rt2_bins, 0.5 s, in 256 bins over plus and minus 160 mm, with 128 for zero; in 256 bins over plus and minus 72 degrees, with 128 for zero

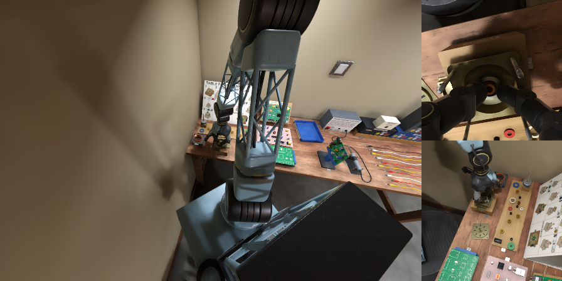R 467 -164 84, 0 0 -100, 83 56 0, 10, tips 0 -18 176, 30 95 176, 0 16 178, -30 95 176. Base. Camera 5 167 836, 53 -29 -80, -49 -87 0

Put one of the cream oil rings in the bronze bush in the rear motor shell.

0 128 128 126 128 128 128 255 128 125 128 128 136 123 128 132 129 128 136 123 128 128 128
